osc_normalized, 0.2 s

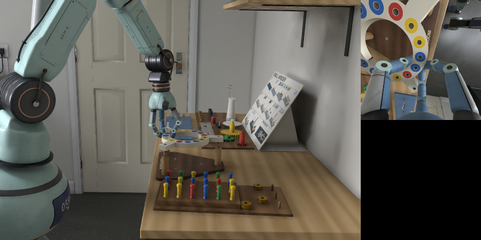R 329 256 111, 8 -5 -100, -93 37 -9, 21, tips 0 -28 146, 10 9 143, -11 10 143. Base. Camera 350 -990 485, 2 97 -25, 100 -2 2

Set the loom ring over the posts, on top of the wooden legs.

[0.000, 0.001, -0.049, 0.000, 0.000, 0.000, 0.90, 0.000, 0.000, 0.000, 0.000, 0.000, 0.000, 0.000, 0.000, 0.000, 0.000, 0.000, 0.000]
